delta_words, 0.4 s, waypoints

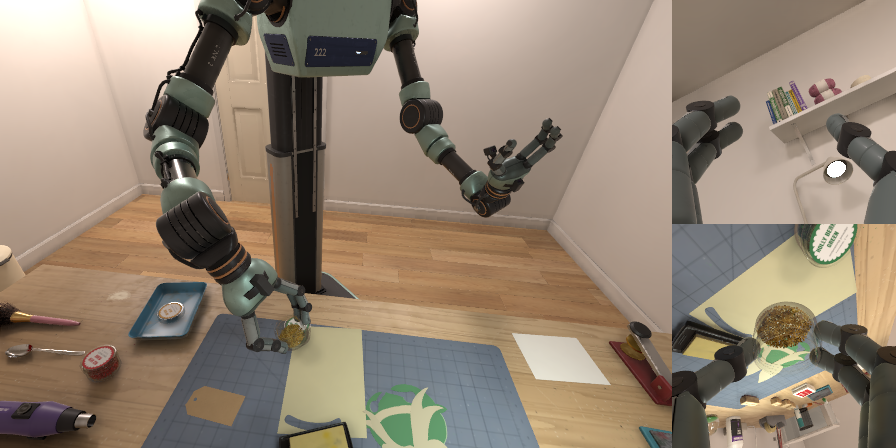R -59 424 354, 52 86 -2, 45 -26 85, 40, tips 0 -28 144, 12 32 146, -12 28 146. L 376 146 590, -15 -83 -54, -91 33 -25, 68, tips 0 43 145, 12 -42 146, -12 -41 146. Camera 542, 2 51 86, 100 -4 0

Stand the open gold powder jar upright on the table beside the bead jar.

R left 146 down 10 near 5 tipnear 7 cw 4 tipleft 9 close 15t500529489i500473492m500477493 L right 0 tipaway 0 open 1t500500500i500500500m500500500
